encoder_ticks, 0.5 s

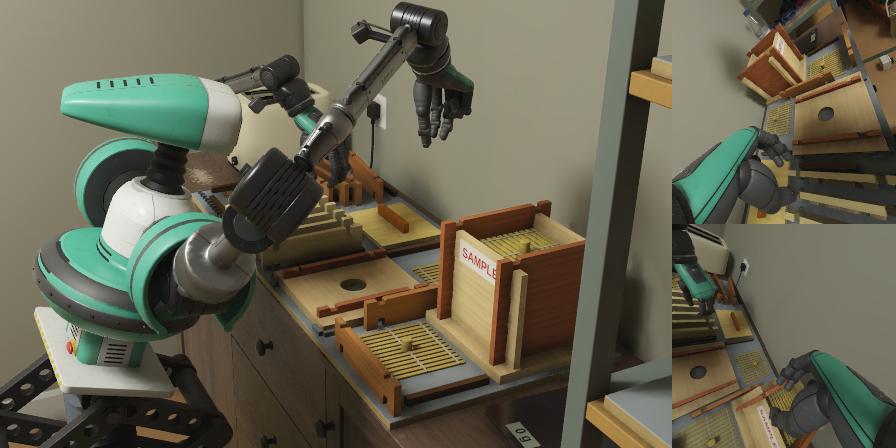R joints 10 133 44 83 140 -82 -8, 497 -248 380, -1 0 -100, 82 57 0, 30, tips 15 24 124, 24 69 125, 6 69 125, -10 40 65, -21 39 59. L joints 127 58 -74 119 104 -79 5, 470 109 186, 7 10 -99, -52 85 5, 30, tips 15 -24 124, 24 -69 125, 6 -69 125, -10 -41 66, -21 -39 60. Torso joints 99. Base. Camera -234 -1419 842, 39 82 -41, 90 -43 0
2167,3559,2553,2989,3645,1115,1956,30,15,24,124,24,69,125,6,69,125,-10,40,65,-21,39,59,3496,2705,1205,3402,3236,1155,2109,30,15,-24,124,24,-69,125,6,-69,125,-10,-41,66,-21,-39,60,99,0,0,2048

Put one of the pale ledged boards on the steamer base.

2167,3560,2553,2988,3645,1115,1956,31,15,24,124,24,70,125,6,69,125,-10,40,65,-21,39,59,3411,2751,1189,3464,3283,1221,1852,31,15,-24,124,24,-70,125,6,-70,125,-10,-41,66,-21,-39,60,98,0,0,2048
